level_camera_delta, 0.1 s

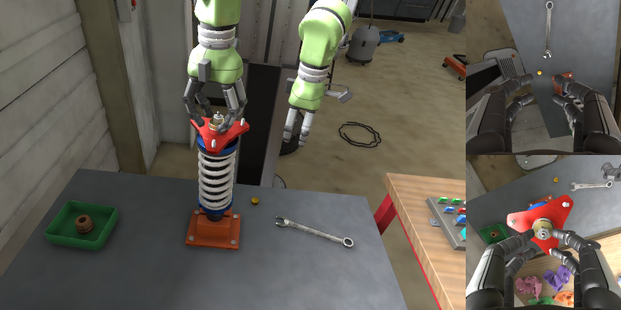R -16 318 477, 0 100 0, 92 0 -39, 26, tips 18 -21 147, 18 21 146, -18 21 147, -18 -21 147. L 183 405 559, 0 100 0, -35 0 -94, 33, tips 18 24 146, 18 -24 147, -18 -24 146, -18 24 146. Base. Camera 726, 4 65 76, 100 -6 0

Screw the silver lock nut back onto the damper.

R509501499500439500501t500500500i500500500m500500500r500500500 L500500500500500500501t500500500m500499500r500500500 B500500500
